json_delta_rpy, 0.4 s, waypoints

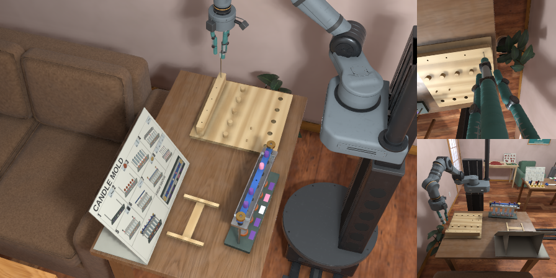R 578 -203 200, 1 0 -100, 54 -84 1, 30. Base. Camera 241 1234 1498, 16 -60 -78, -97 -25 -1

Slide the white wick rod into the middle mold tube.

{"arm": {"position": {"x": 0.0, "y": 0.0, "z": -8.0}, "rotation": {"roll": 0.1, "pitch": -0.1, "yaw": 0.0}}}
